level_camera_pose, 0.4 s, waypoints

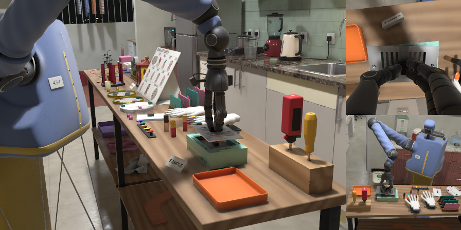R 126 336 1156, -1 100 0, -16 0 99, 9, tips 0 -15 176, 15 15 178, -15 17 178. Base. Camera 1300, -1 25 97, 100 4 0
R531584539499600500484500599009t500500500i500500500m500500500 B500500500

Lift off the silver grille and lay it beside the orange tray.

R534583512500600500533500595000t500515494i500489496m500489496
